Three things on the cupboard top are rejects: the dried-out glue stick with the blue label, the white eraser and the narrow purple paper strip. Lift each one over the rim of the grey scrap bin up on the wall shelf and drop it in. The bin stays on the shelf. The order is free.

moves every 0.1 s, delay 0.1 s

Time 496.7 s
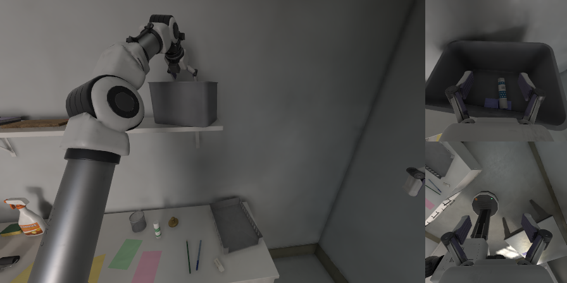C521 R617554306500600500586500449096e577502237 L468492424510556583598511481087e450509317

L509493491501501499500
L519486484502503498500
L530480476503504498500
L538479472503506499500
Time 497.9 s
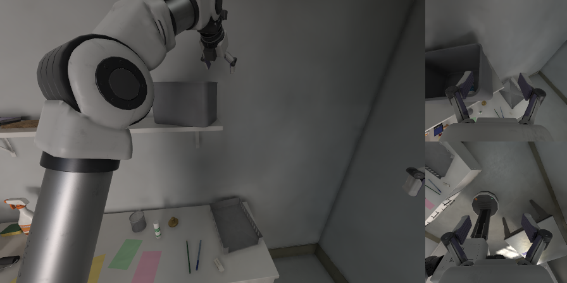C521 R617554306500600500586500449096e577502238 L509486399522554581590520462087e465500297

L530547480491506508500
L524553483490505508500
L516557486489504508500
L512559488489504507500
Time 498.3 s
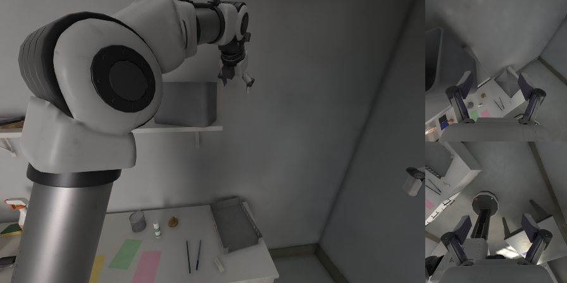C521 R617554306500600500586500449096e577502238 L521501392522563574585525454087e470498290

L507560490488504506500
L504560491488503505500
L501561492489503505500
L499560492489502504500
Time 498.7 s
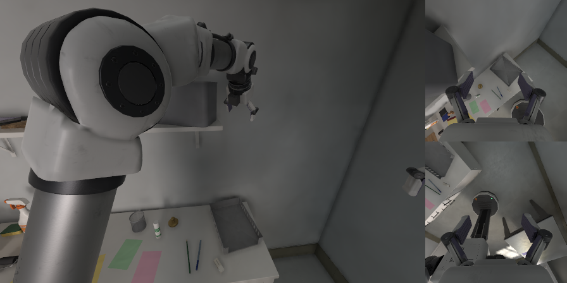C521 R617554306500600500586500449096e577502238 L526525388519576563580525446087e473499288

L498560492489502504500
L497560492490502504500
L497560493491503505500
L496560493491503504500
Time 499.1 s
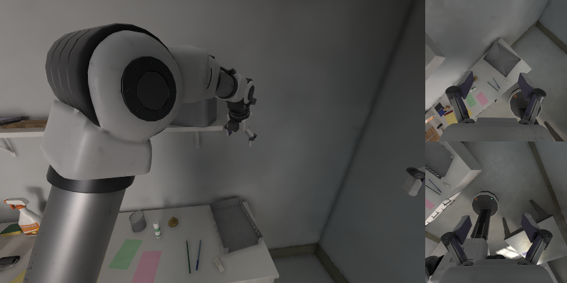C521 R617554306500600500586500449096e577502238 L526552385515586549577521439087e475500290

L495560493491503504500
L494559493491502504500
L494558492492502504500
L494559492493502504500
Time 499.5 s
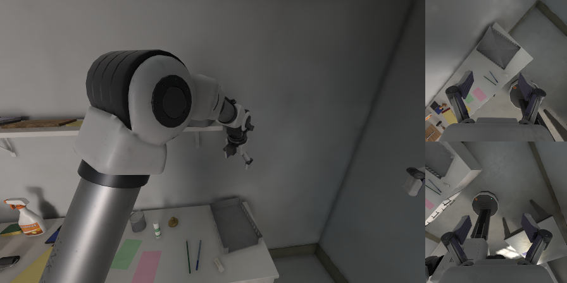C521 R617554306500600500586500449096e577502238 L524577382512592538573518434087e479504297

L494560491493503504500
L493559491493503503500
L493558491493503503500
L492559491493503503500
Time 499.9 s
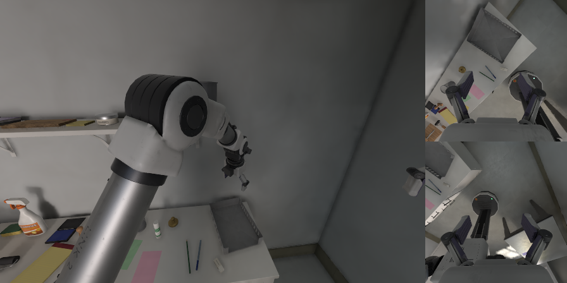C521 R617554306500600500586500449096e576502237 L522601379508596528570515430087e483509304

L492558490493503503500
L491559490493502502500
L491559489494502502500
L491558489495502502500
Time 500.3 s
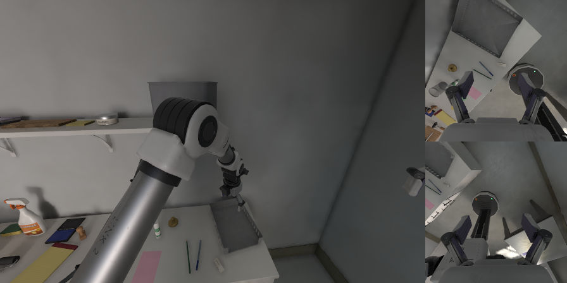C521 R617554306500600500586500449096e577502237 L520622376505598519567511426087e487518315

L490558488495503502500
L490558488494503502500
L490558488495503502500
L490558488496503501500
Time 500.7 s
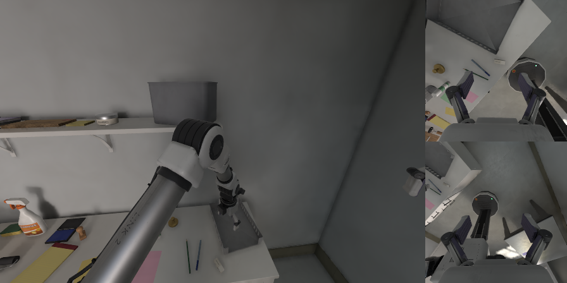C521 R617554306500600500586500449096e576502237 L516646372503599511564507423087e491531325

L489558487496502501500
L489557486496502501500
L488557486497503501500
L489556487498503501500
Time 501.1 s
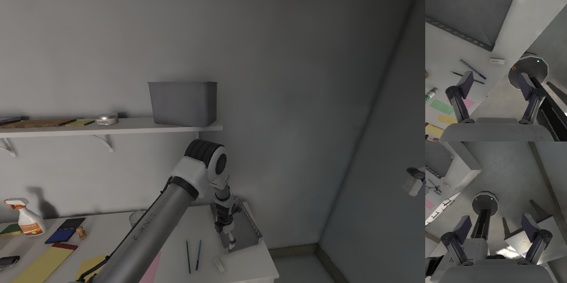C521 R617554306500600500586500449096e576502237 L512672367501600504561503421087e494547334

L490549488498502500500
L491543488499502500500
L493532491
L494524493500501500500
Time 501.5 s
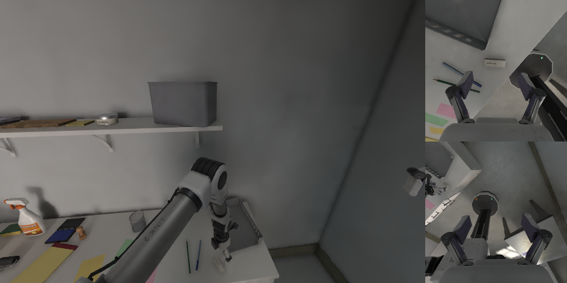C521 R617554306500600500586500449096e576502237 L508691363500600500558500419087e495564340

L497512496
hold
hold
hold
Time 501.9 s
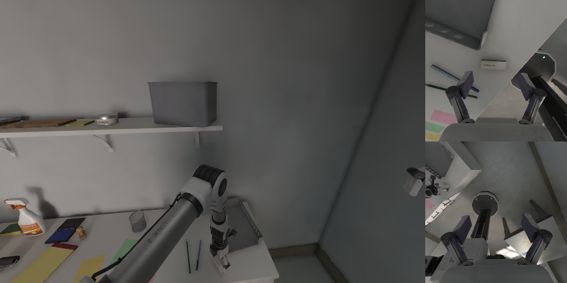C521 R617554306500600500586500449096e576502237 L507700361500600500557500418087e496569341

hold
hold
L499499501
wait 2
L499499499
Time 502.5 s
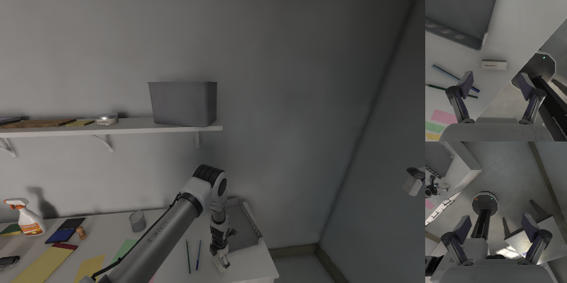C521 R617554306500600500586500449096e576502237 L507700361500600500557500418087e495569342

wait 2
L499507500
L498515502500501500500
L498521502
L499521502
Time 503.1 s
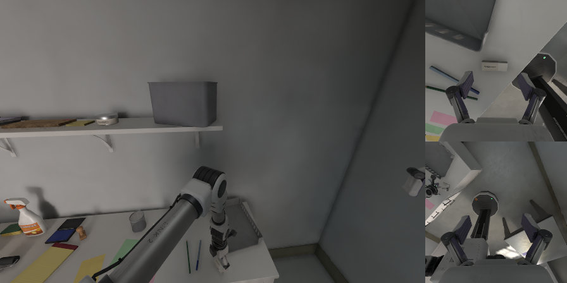C521 R617554306500600500586500449096e576502237 L506702361500600500557500418087e495572342

L499518500
L499514499500500500500
hold
L499502499
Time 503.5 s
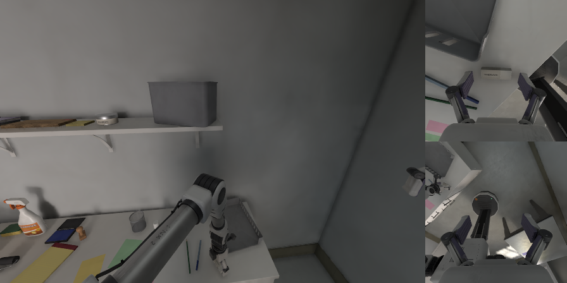C521 R617554306500600500586500449096e576502237 L506710362500600500557500418087e495580343

hold
hold
hold
L500499499500500500466
hold
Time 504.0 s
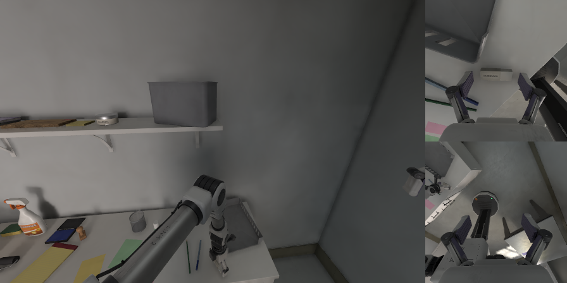C521 R617554306500600500586500449096e576502237 L506711362500600500557500418087e495581343

hold
hold
hold
hold
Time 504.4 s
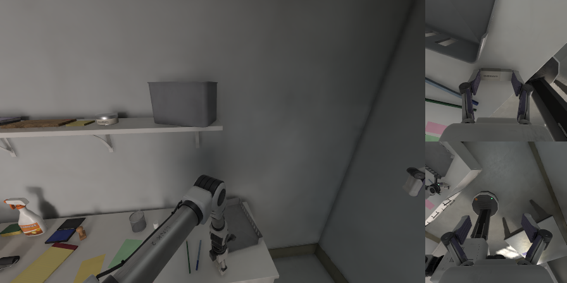C521 R617554306500600500586500449096e576502237 L506711362500600500557500418061e495581343

hold
L500499499500500500490
hold
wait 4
L500487501
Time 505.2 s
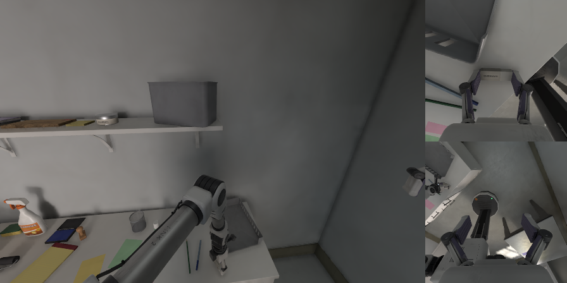C521 R617554306500600500586500449096e576502237 L506711362500600500557500418061e495581343

L501474503500499500500
L503460505
L505453505499498500500
L506445507500498500500
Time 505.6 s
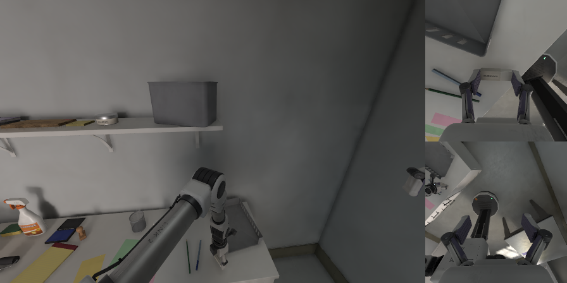C521 R617554306500600500586500449096e576502237 L507700364500600500557500418061e495573342

L506442508501497500500
L507439509502497500500
L507440509502497499500
L507440510503498499500
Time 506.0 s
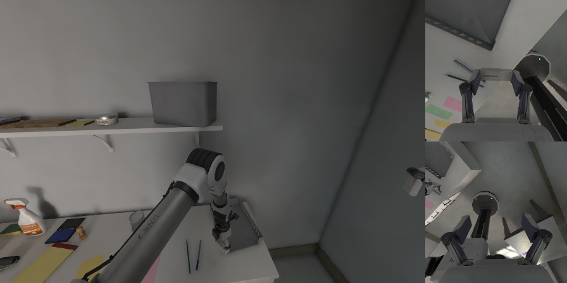C521 R617554306500600500586500449096e576502237 L510677367500600502561501420061e493553338

L507441510503498499500
L507440510504498498500
L507441509504498498500
L507440509505498498500
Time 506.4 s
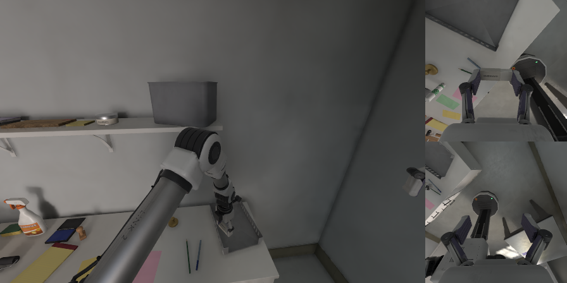C521 R617554306500600500586500449096e576502237 L513654372502600507563504422061e489536330

L507440509505497498500
L507440509505497498500
L507441509505498497500
L506440509506498497500
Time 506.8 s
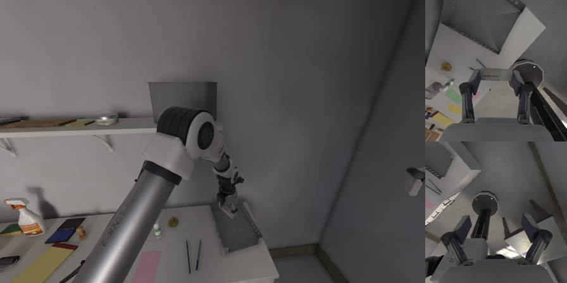C521 R617554306500600500586500449096e576502237 L516630376505599514566507425061e485522320

L506440508506498497500
L505440508507497497500
L505441507507497497500
L505440507507497496500
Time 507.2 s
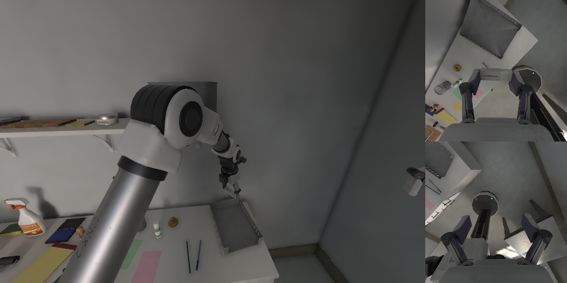C521 R617554306500600500586500449096e577502237 L518606379509597523569511428061e480511310

L505440507507498496500
L504440507507498496500
L504440507508498496500
L503440506508498496500
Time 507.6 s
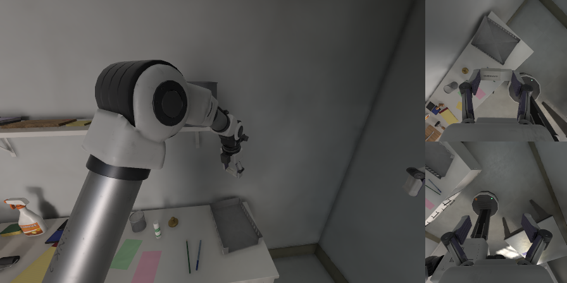C521 R617554306500600500586500449096e577502237 L520585382512594531571514431061e476505301

L503440505508497496500
L502439505508497495500
L502439505509498495500
L501440505510498495500
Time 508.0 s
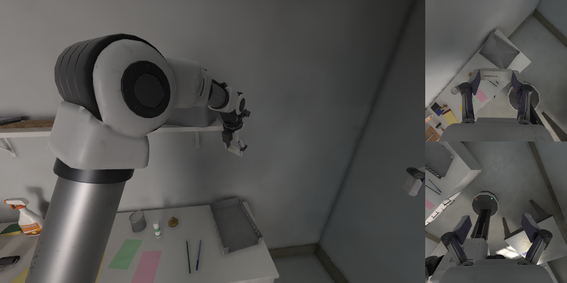C521 R617554306500600500586500449096e577502237 L522561385516589542575517436061e472501294

L500439506510498495500
L499439506510498495500
L498439506510498495500
L496440506511497495500
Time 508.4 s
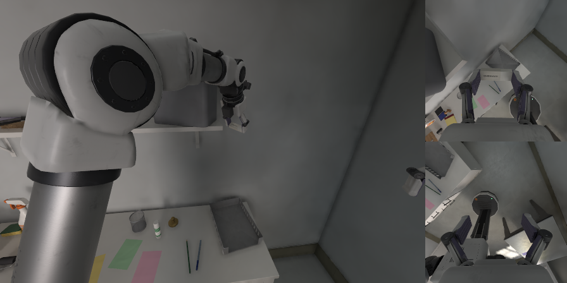C521 R617554306500600500586500449096e577502238 L522537387521582553577520440061e469498291

L494439507511497494500
L491440508512497493500
L488440509512497493500
L483442511512496492500
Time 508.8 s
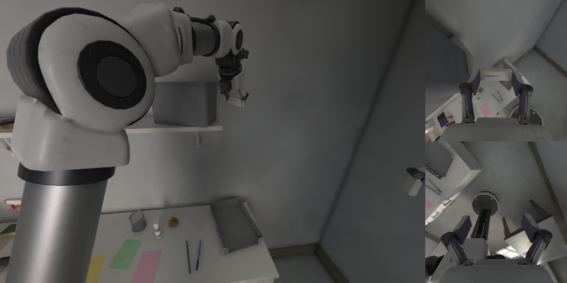C521 R617554306500600500586500449096e577502238 L520510391525570567582522447061e467498290

L478444514511495492500
L471450518510495491500
L466456522509494491500
L458467526507493492500
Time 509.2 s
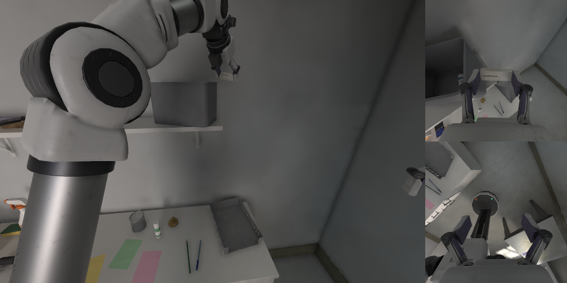C521 R617554306500600500586500449096e577502238 L511488397528557577587519455061e464499295

L453477529505492493500
L449491531503492494500
L448502531500492494500
L448510530498492496500
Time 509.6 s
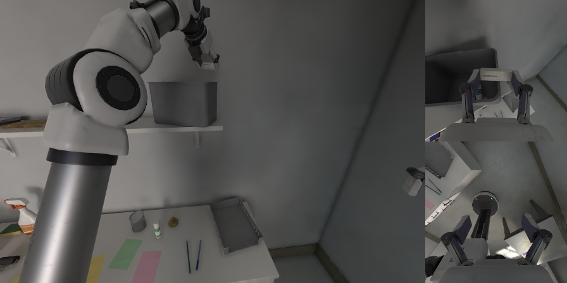C521 R617554306500600500586500449096e577502237 L492481409525551583593513465061e458502305

L451515528497492497500
L457518525497493498500
L464518520498494498500
L473514514498495499500
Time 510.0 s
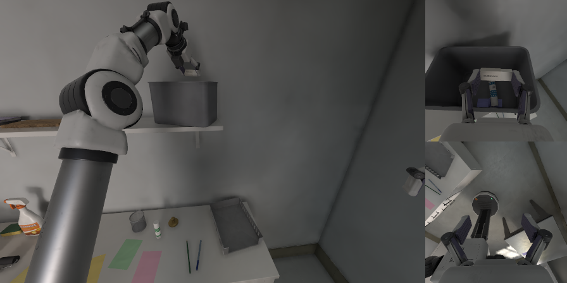C521 R617554306500600500586500449096e577502237 L474487420519553582596507473061e451507314

L480510509
L490506503499498500500
hold
hold
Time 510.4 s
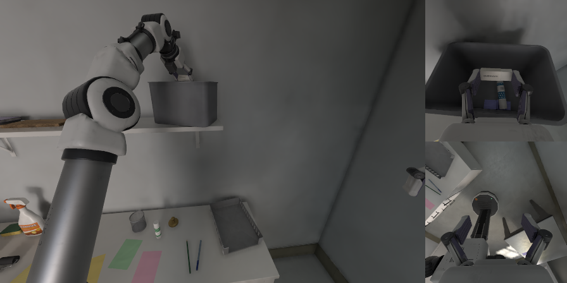C521 R617554306500600500586500449096e577502237 L467491424517554582597505477061e448510318

hold
L500499497
L500499497500500500525
hold
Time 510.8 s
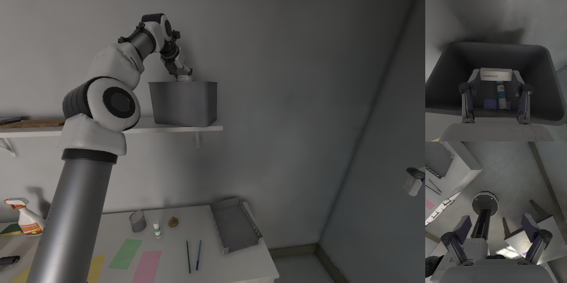C521 R617554306500600500586500449096e577502237 L467490424516554582597505477061e448510318

hold
L500500497
hold
hold
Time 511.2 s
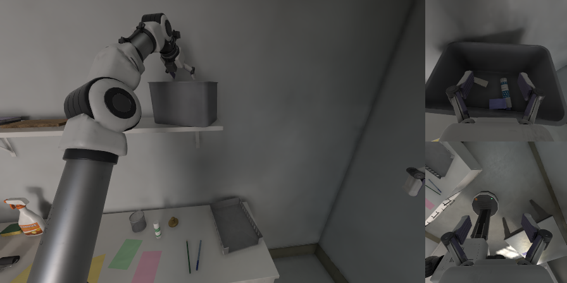C521 R617554306500600500586500449096e577502237 L467491424516555582597505477086e448510318

hold
hold
L501500496
L501500495
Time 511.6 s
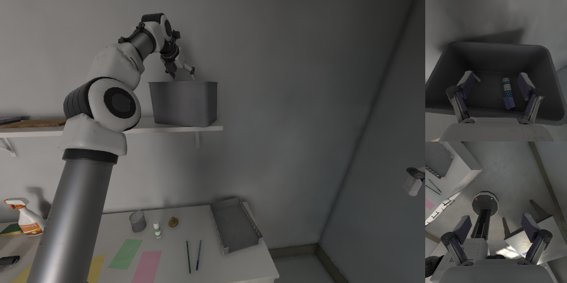C521 R617554306500600500586500449096e577502237 L467491424516555582597505477086e448510318

hold
hold
hold
hold
hold
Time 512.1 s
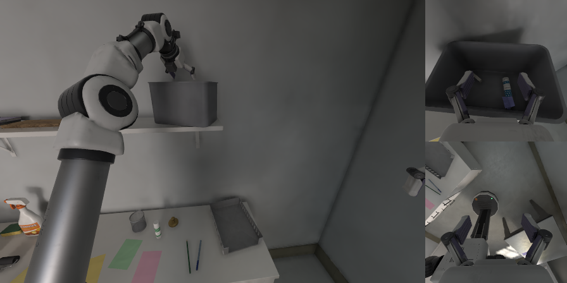C521 R617554306500600500586500449096e577502237 L467491424516555582597505477086e447509317

L508496492501502501500
L517490486502503501500
L527485479502504501500
L534482475502505501500
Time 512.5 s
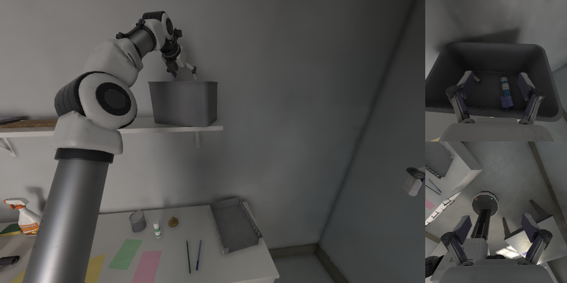C521 R617554306500600500586500449096e577502237 L470489422518554582597506475086e448508315

L540484472502506502500
L544487471502507503500
L545492471502507504500
L544497472501507504500
